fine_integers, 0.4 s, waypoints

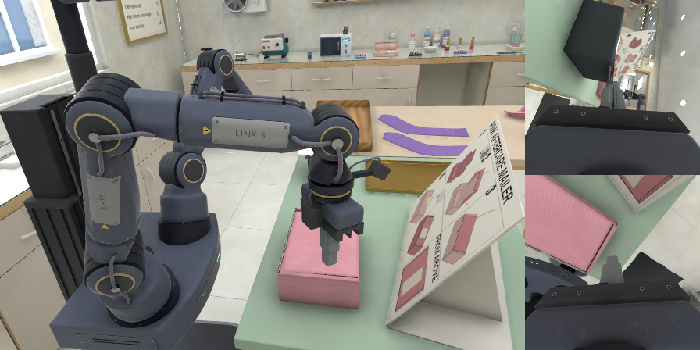R 478 -223 136, 0 -1 -100, 53 -85 0, 0. L 398 393 85, 62 -78 -10, 15 -1 99, 0. Base. Camera 463 -722 545, -16 88 -45, 99 14 -7
47754,-22299,13633,30176,8581,-89,0,39793,39308,8462,15587,6493,4248,33,0,0,0

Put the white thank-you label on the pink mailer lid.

47722,-22320,13648,30183,8583,-78,27,38891,38416,13447,15754,6884,3893,34,-3,-6,1
